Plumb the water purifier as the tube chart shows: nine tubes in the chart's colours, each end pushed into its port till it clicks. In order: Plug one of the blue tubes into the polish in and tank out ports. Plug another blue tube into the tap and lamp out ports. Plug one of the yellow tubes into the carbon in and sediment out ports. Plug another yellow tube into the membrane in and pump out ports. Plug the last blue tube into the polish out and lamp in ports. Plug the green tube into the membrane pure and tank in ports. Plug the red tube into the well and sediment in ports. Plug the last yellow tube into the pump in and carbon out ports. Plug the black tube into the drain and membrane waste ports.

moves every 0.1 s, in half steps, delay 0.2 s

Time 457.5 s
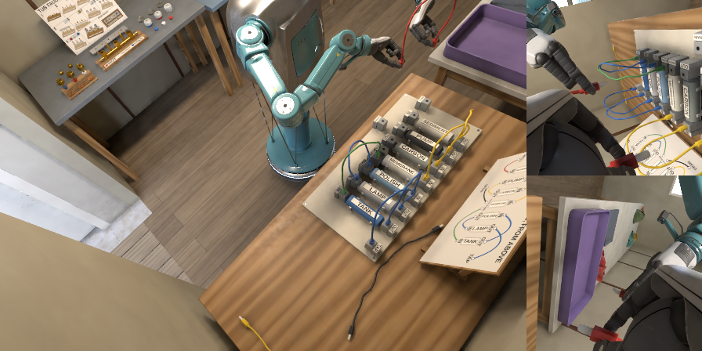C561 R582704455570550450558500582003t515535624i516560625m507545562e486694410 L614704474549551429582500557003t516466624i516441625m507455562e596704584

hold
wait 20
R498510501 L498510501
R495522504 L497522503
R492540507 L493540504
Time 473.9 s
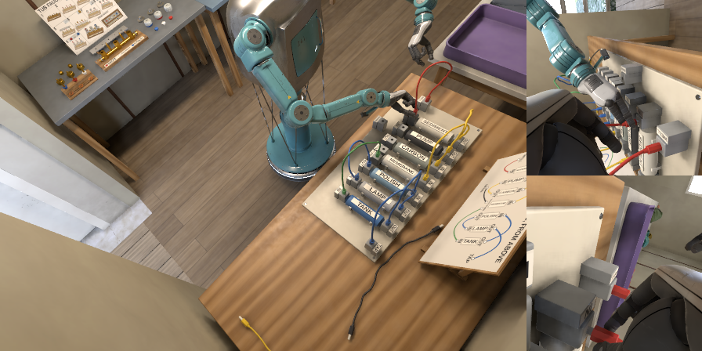C561 R606765448571549450558500582006t515533624i516562625m507545562e492724429 L623745494544563436582502557018t515476624i515430625m507457574e588714598

R504476501513500519500i500499500
R502484499508500512500t500498500m500500502e521454487
R500496500504500505500i500500499m500501504
Rt500498500i500501500m500499505
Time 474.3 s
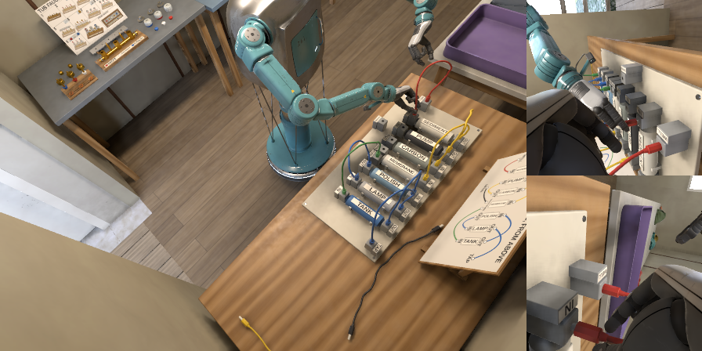C561 R606760449564562454558500582007t515532624i516563625m507545562e498712424 L623745494544563436582502557018t515476624i515430625m507457574e588714598

Rm499498507
Rt500503500i499499500m499498508
Rt500505500i500496500
Ri500496500
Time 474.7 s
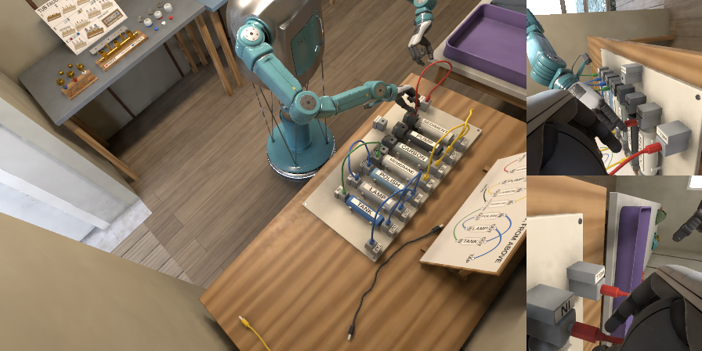C561 R606760449563564456558500582009t515530624i516564625m507545567e499709423 L623745494544563436582502557018t515476624i515430625m507457574e588714598

Rt500504500i500496500
Rt500504500i500495500
Rt500504500i501495500
Rt500504500i501495500
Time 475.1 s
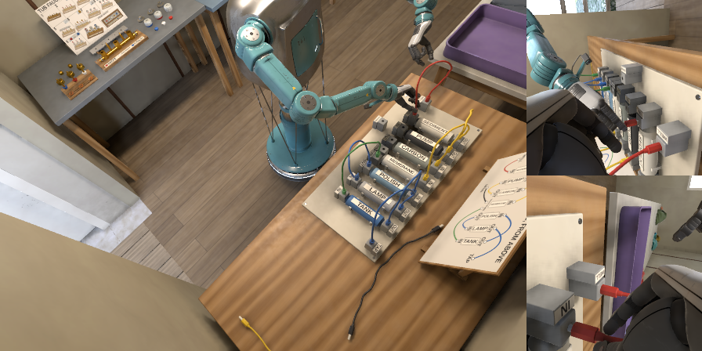C561 R606760449563564456558500582002t515535624i516560625m506543574e499709423 L623745494544563436582502557018t515476624i515430625m507457574e588714598

Rt500499500
R500500500t500504499i500495499
Rt501507498i501494498m500500497
Ri501494498
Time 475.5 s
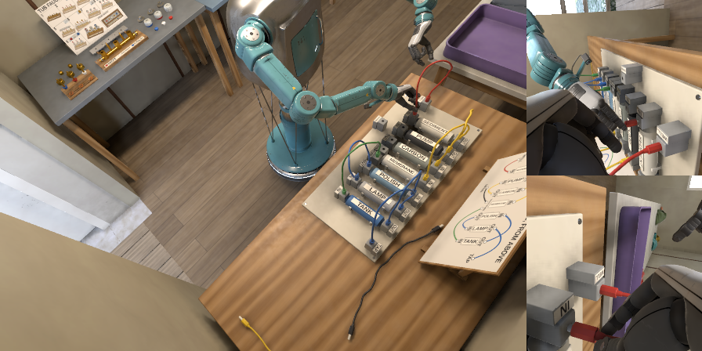C561 R606760449563564456558500582000t515537625i516556626m506543574e499709423 L623745494544563436582502557018t515476624i515430625m507457574e588714598

Rm500500497
Rm500500497
R500504500m500500497
R500508500i501493498m500500497
R497514497t501507498m500500497
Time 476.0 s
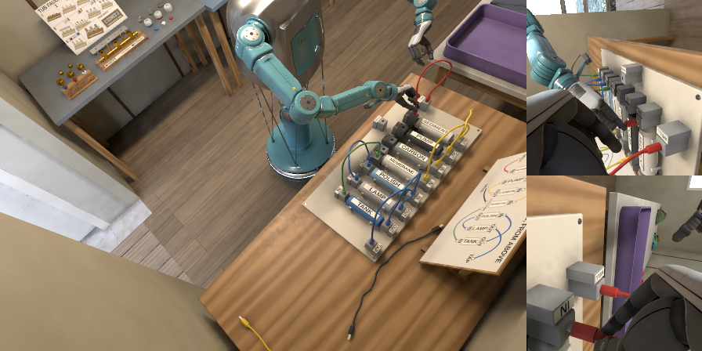C561 R606760449563564456558500582000t515537625i516556626m506544570e499709423 L623745494544563436582502557018t515476624i515430625m507457574e588714598

R494520496t501508497i501492497
R492526494t501509497i501491497m500500497
R492530494t502510497i502490496
R494532494t503511497i502488496m500501498
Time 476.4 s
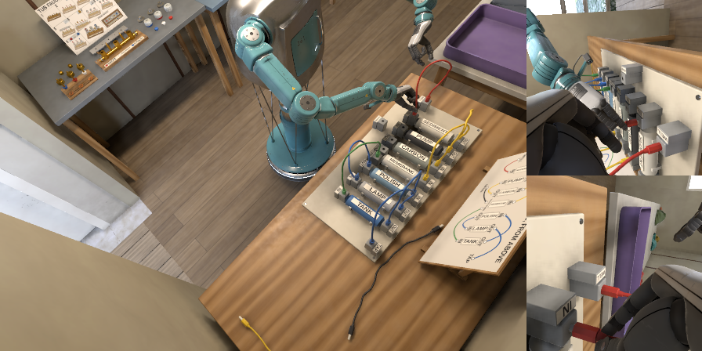C561 R606761449564563456557500582000t514538624i516556626m506544567e499710423 L623745494544563436582502557018t515476624i515430625m507457574e588714598

R494534494m500501498
R491536492
R491536492
R491536492
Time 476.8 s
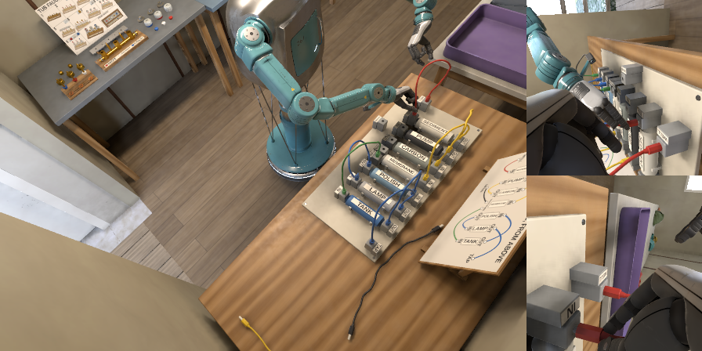C561 R606762449565562456557499582000t512540624i516557626m506545564e498711424 L623745494544563436582502557018t515476624i515430625m507457574e588714598

hold
hold
R492536488
R492536484
R492538484
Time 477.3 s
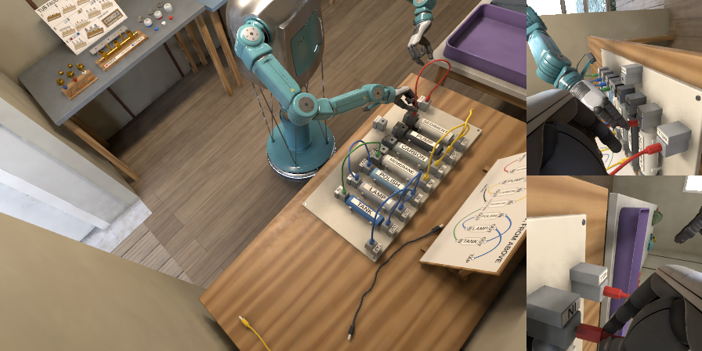C561 R606762449565562456557498582000t511540623i516558626m506545563e498712424 L623745494544563436582502557018t515476624i515430625m507457574e588714598

R491538484
R490532489
R489532493
R492532494
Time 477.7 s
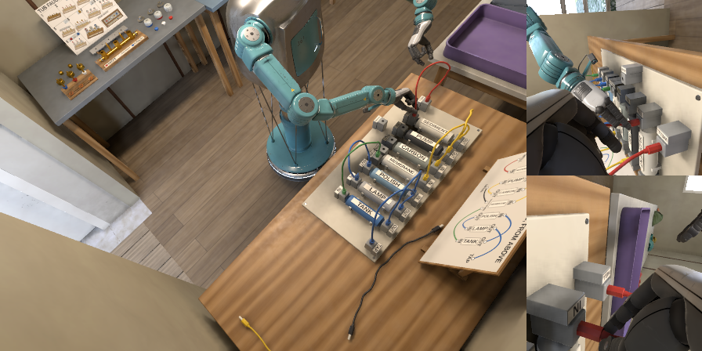C561 R606763448565562457557498582000t512541623i516559627m506545563e497712424 L623745494544563436582502557018t515476624i515430625m507457574e588714598

R494532494
R496532493
R497532491
R496532489
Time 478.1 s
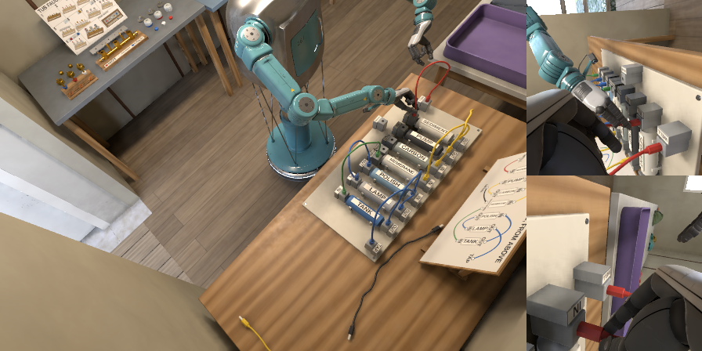C561 R606763448565562456557498582000t511541623i516558627m506545563e497712424 L623745494544563436582502557018t515476624i515430625m507457574e588714598

R494530487
R492532488
R492532490
hold
hold
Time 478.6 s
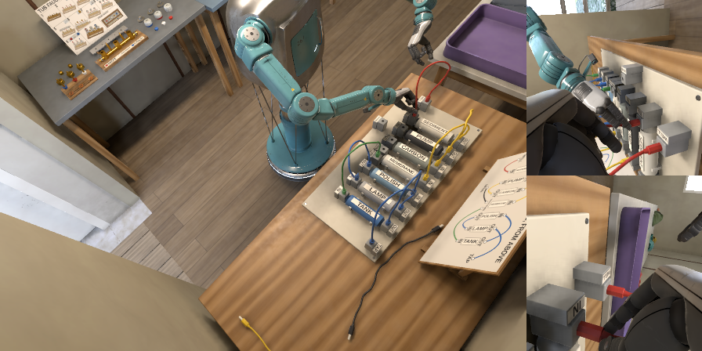C561 R606763448565562457557498582000t511541623i516558626m506545563e498712424 L623745494544563436582502557018t515476624i515430625m507457574e588714598

R492528490t504507498i502488496 L499502496499496503500
R493526492t504497500i501497498m500499504 L494502496499492504500
R494520494499502504500t504487501i500507499m500497506 L490502495501484508500
R495514497499500503500t503484501i499510499m500499506 L483500493500478513500
R495504504498500501500i500510499 L476498491499474517500
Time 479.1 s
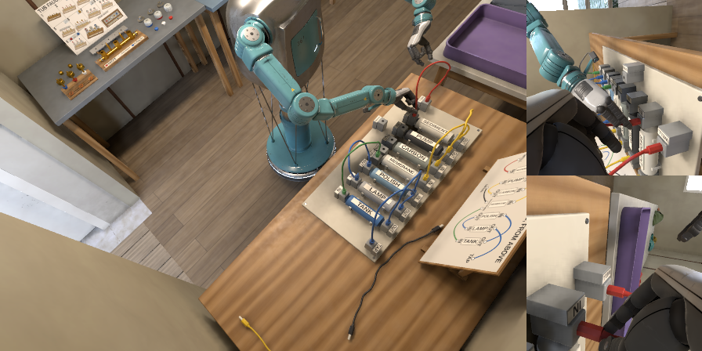C561 R606763448565562456557498582000t512540623i515559626m506545564e498712424 L622745494545563437580503560018t515476624i515430625m507457574e588714599

R493488511499500498500i500506499m500500502 L472498491500470519500
R481476519i500502500m500500502 L470498491498468520500
R467474522m500500502 L470498491498468520500
R454466526i500498500m500500502 L469500489498470520500
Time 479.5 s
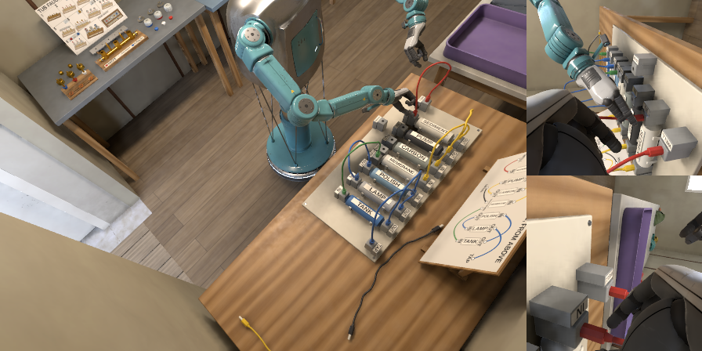C561 R605764448565562456557499582016t515525624i515569625m506543570e496713423 L619745493548568444569510572018t515476624i515430625m507457574e588713602

R446460528i500498500m500500502 L469500489498470520500
R440452522m500500502 L471498489498468520500
R433448514501500502500m500501502 L473498490500468519500e484532484
R426452499504500507500 L473498490500468519500e483534480
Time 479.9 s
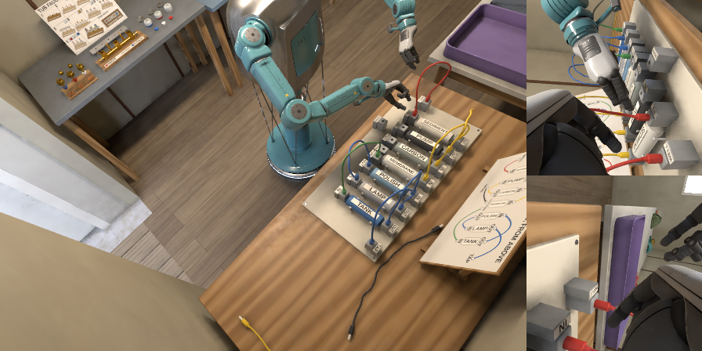C561 R597757453565562456557499582017t515524624i515570625m506543572e490713420 L612745491549574455548520585018t515476624i515430625m507457574e586716602

R418460487508500510500 L472498491498466520500
R409470480509500516500 L472500491498466520500
R402478478513500519500 L473498490500468519500
R400482478514500523500 L473498490500468519500
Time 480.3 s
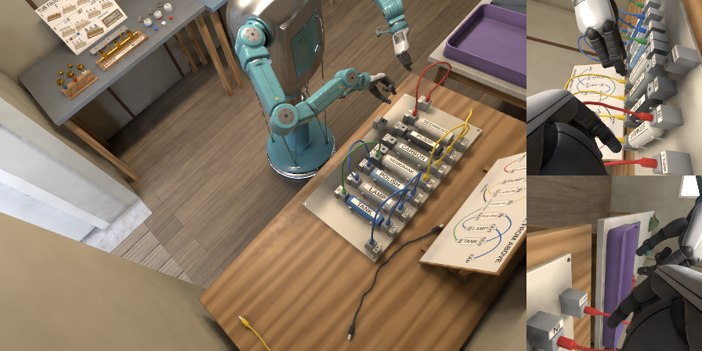C561 R579745455563566458557498582018t515524624i515570625m506544574e479708412 L605745489547582467520526594018t515476624i515430625m507457574e582724598

R400482478514500523500 L472498491500468519500
R409484480513500521500 L474498492500468519500
R420488482510500518500 L474498492499468517500
R443492487508500512500 L476500491499472515500
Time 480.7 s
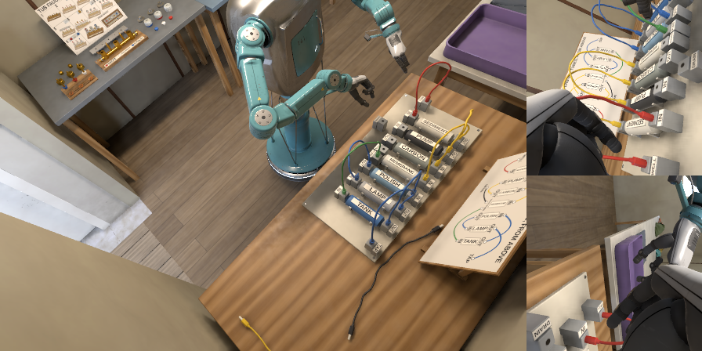C561 R560742451554576463557499582018t515524624i515570625m506544574e462698405 L600745488542588476496528596018t515476624i515430625m507457574e577732590

R465494491505500509500 L478500492499476515500
R485498494 L485500494499484511500
L492500496500490506500
R500500500
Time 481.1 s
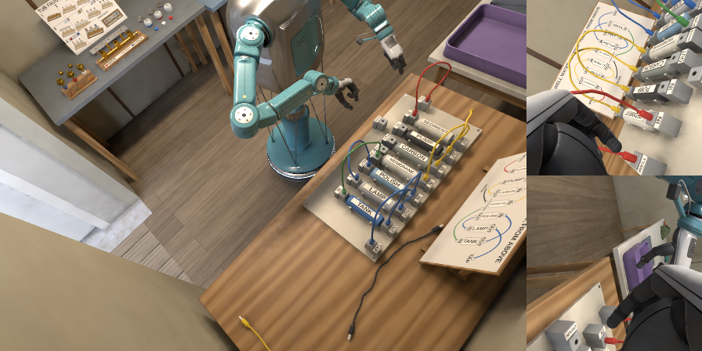C561 R544739448545584469557500582018t515524624i515570625m506544574e450692404 L594744486533593485469526592018t515476624i515430625m507457574e572737581

L498500501
hold
hold
hold
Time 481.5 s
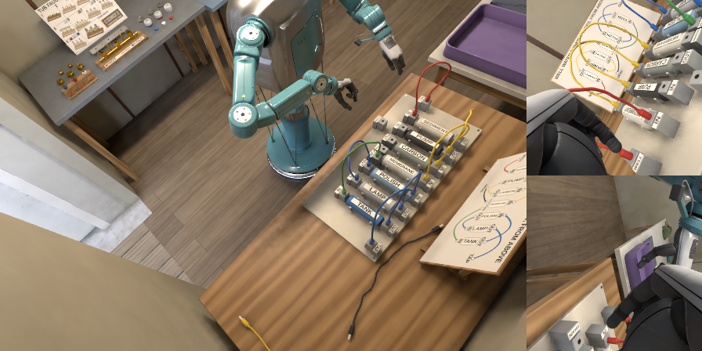C561 R544739447544584469557500582018t515524624i515570625m506544574e450691404 L593744486531594486464525590018t515476624i515430625m507457574e571738579

B501495495
B503488488
B504479479
R499502496502500499500 B506471470
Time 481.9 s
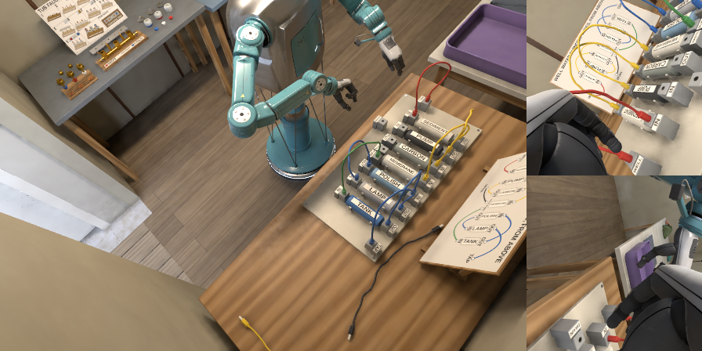C561 R542739446543584468558501581018t515524624i515570625m506544574e449691403 L592744484531594486466525590018t515476624i515430625m507457574e571738578

B507463462
B508457456
B509451450
B510445444
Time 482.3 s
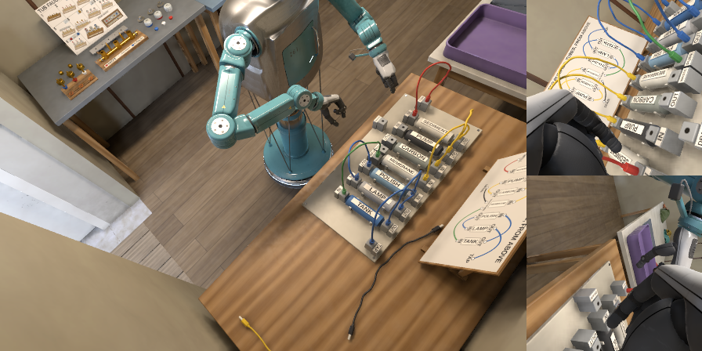C561 R527739427540584465566500575018t515524624i515570625m506544574e432691395 L580744460530594483475525593018t515476624i515430625m507457574e569738558

B511440439
B511437435
B511435433
B511433432
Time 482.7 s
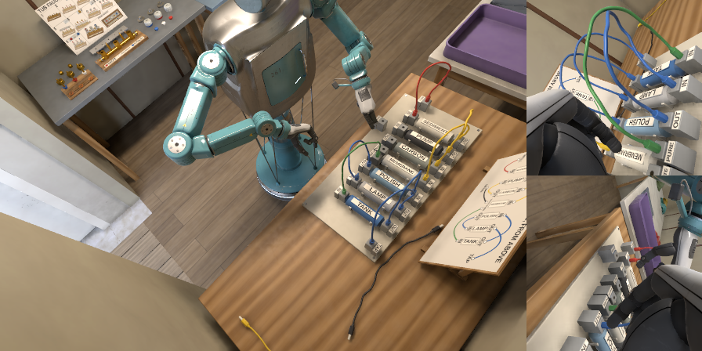C561 R495739397533584458578500562018t515524624i515570625m506544574e398691383 L553744420526594478492525596018t515476624i515430625m507457574e561738521

B511433431
B510434432
B510436435
B510439438
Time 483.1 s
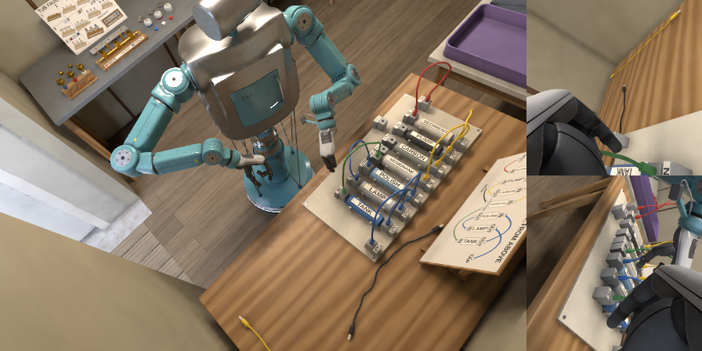C561 R451739370524585452590500544018t515524624i515570625m506544574e354691378 L513744380521594473513525596018t515476624i515430625m507457574e542738477

B510443441
B509449447
B509455453
B508461460
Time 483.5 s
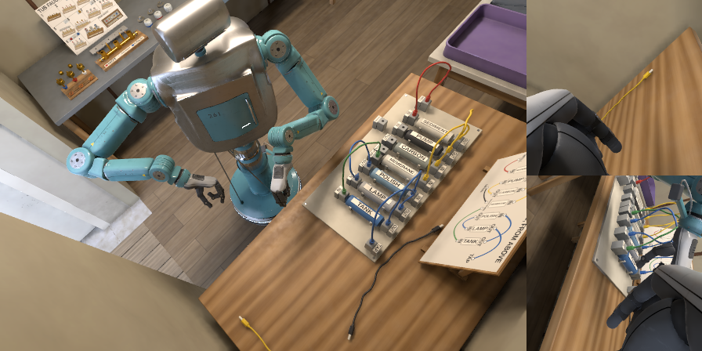C561 R413739356515585449596500528018t515524624i515570625m506544574e312691381 L475744355516594470529525592018t515476624i515430625m507457574e517738441

B506468467
B505476475
B503484484
B502493492
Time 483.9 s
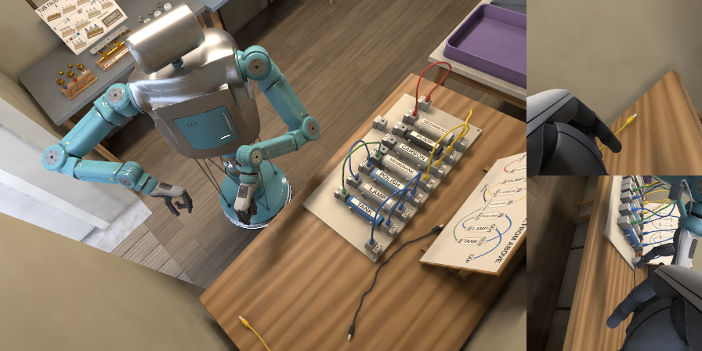C561 R380739349508585447599500515018t515524624i515570625m506544574e286691387 L442744340512594468542525588018t515476624i515430625m507457574e496738421

B505500492
B513504480
B524505463
B534506448
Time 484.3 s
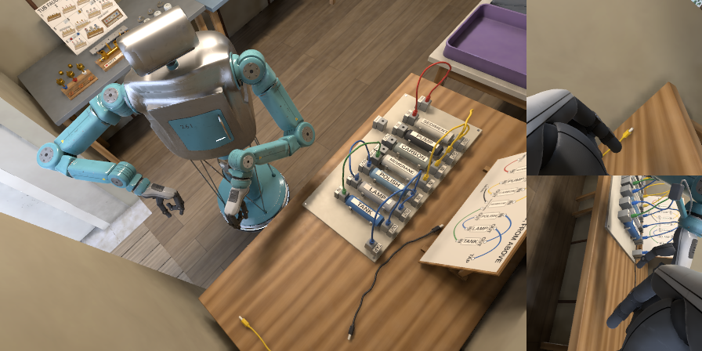C561 R374739348506584447599500511018t515524624i515570625m506544574e280691390 L436744337510594467545525586018t515476624i515430625m507457574e491738415

B540507440
B541507438
L500500500 B537506442
B530505452
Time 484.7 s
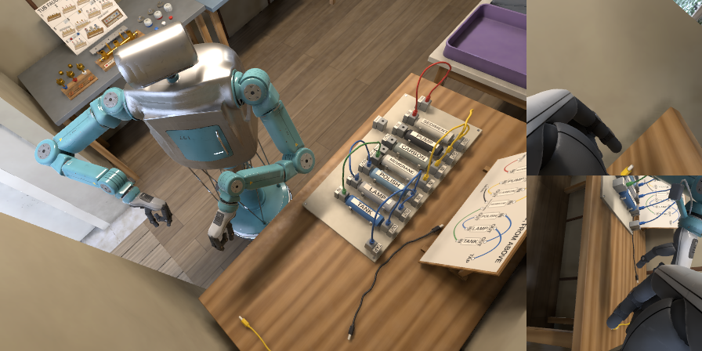C561 R362739338497584447600500495018t515524624i515570625m506544574e276691394 L420744317505594466558525577018t515476624i515430625m507457574e489738389

B521504467
B509502485
hold
hold
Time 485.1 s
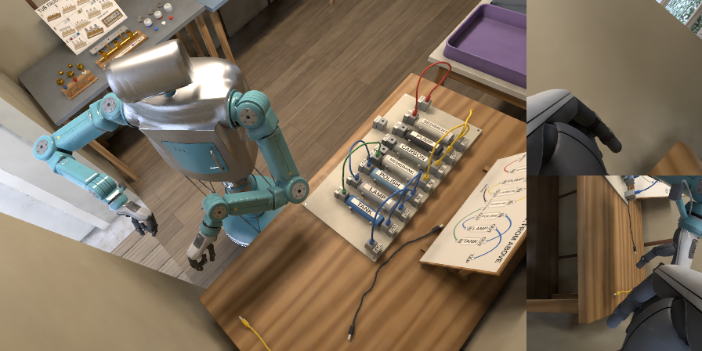C561 R350739332490585448598500482018t515524624i515570625m506544574e272691400 L405744303500594466568525569018t515476624i515430625m507457574e482738362

hold
hold
hold
hold
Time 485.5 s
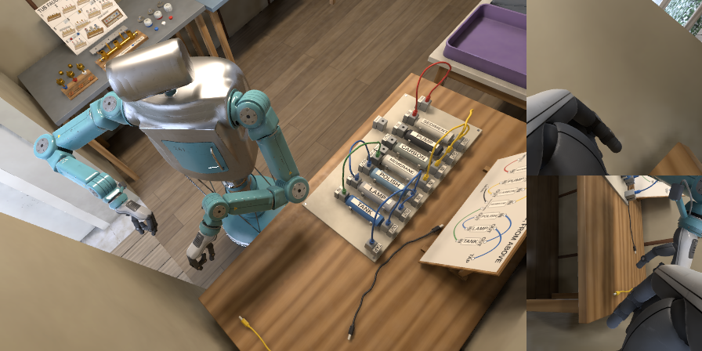C561 R350739333490584447598500482018t515524624i515570625m506544574e272691400 L406744304500594466568525569018t515476624i515430625m507457574e482738362

L506500492502500499500
L513502481504500501500
L522506465506500500500
L532508451509500501500
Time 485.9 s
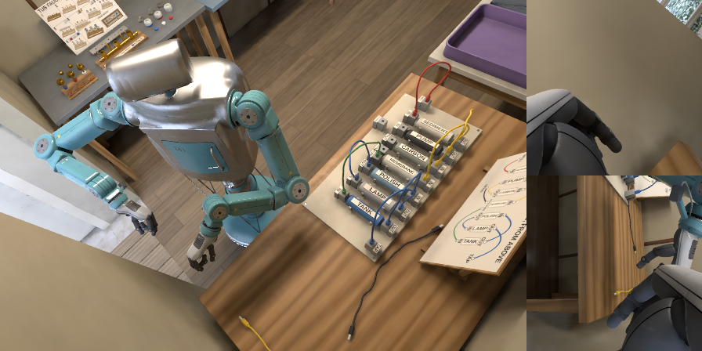C561 R350739333490584447598500482018t515524624i515570625m506544574e272691400 L406744303501594466568525569018t515476624i515430625m507457574e482738362

L542510437513500500500
L548512429515500499500
L551512424515500501500
L549514427515500501500
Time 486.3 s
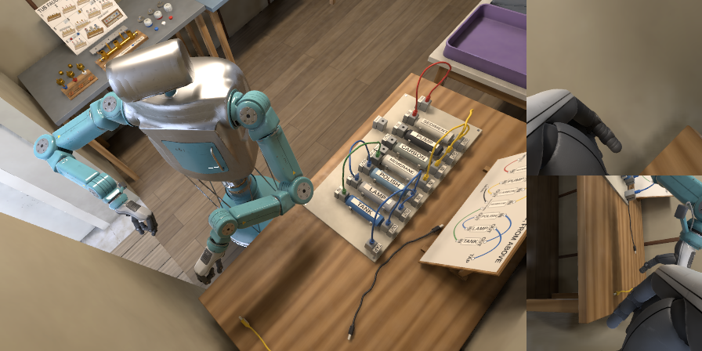C561 R350739333490584447598500482018t515524624i515570625m506544574e272691400 L414746291501597474568519571018t515476624i515430625m507457574e485734358

L548522429517498501500
L546534434516498499500
L539546441515500499500
L535554446513500500500
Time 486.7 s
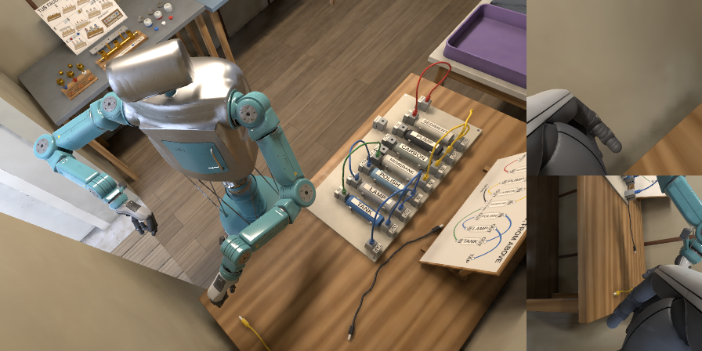C561 R350739333490584447598500482018t515524624i515570625m506544574e272691400 L423750278500599485567511573018t515476624i515430625m507457574e487728352

L531554454513500500500
L525548462511500501500
L516534473506500500500
L509520484504498499500
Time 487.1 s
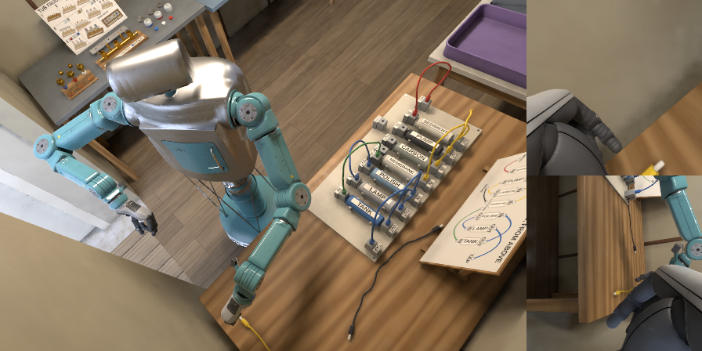C561 R350739332490584447598500482018t515524624i515570625m506544574e272691400 L432762266500600497568502574018t515476624i515430625m507457574e483724347

L506510494502498499500
L502502499500500500500
L500500500
hold
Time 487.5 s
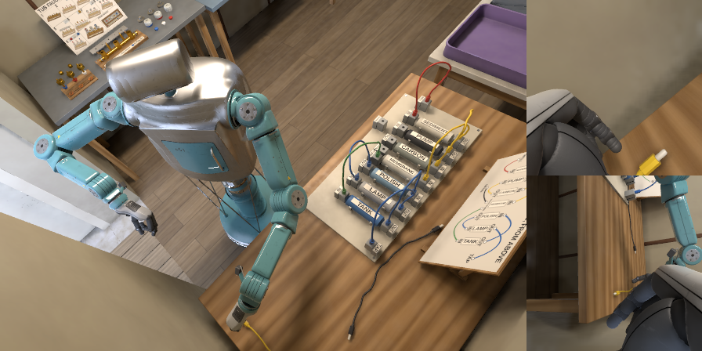C561 R350739332490584447598500482018t515524624i515570625m506544574e272691400 L434766263500600500567500574018t515476624i515430625m507457574e480723344

L500502500
L497508499
L494516496
L491530491500498500500
L487544487
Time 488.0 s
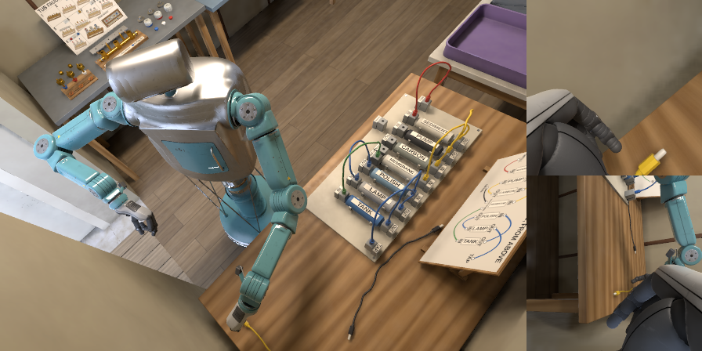C561 R350739333490584447598500482018t515524624i515570625m506544574e272691400 L433767263500600500567500574018t515476624i515430625m507457574e480723344

L487550487
L488548489
L492544494
L497536497
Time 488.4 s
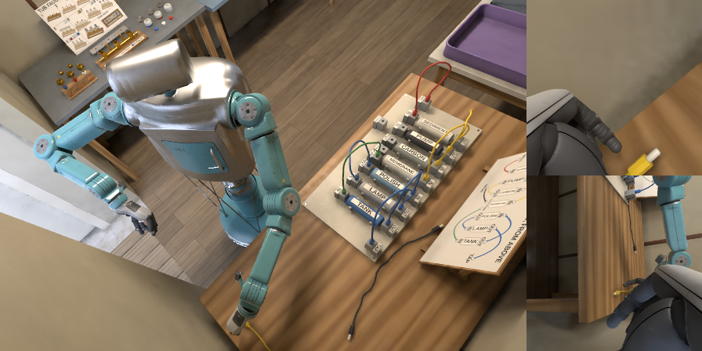C561 R350739332490584447598500482018t515524624i515570625m506544574e272691400 L431775260500600500567500575018t515476624i515430625m507457574e474723343

L499526498
L500516500
hold
hold
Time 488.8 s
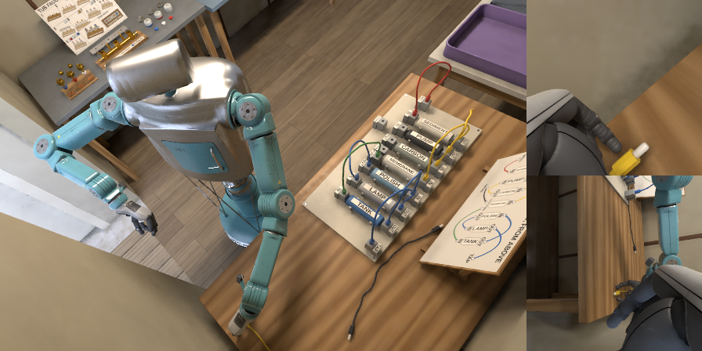C561 R350739333490584447598500482018t515524624i515570625m506544574e272691400 L430783259500600500567500575018t515476624i515430625m507457574e470723342

L500502500500498500500t500498500i500502500
L500504500t500496500i500504500
L500504500500500500500t500496500
Lt500496500i500504500
Lt500496500i500504500
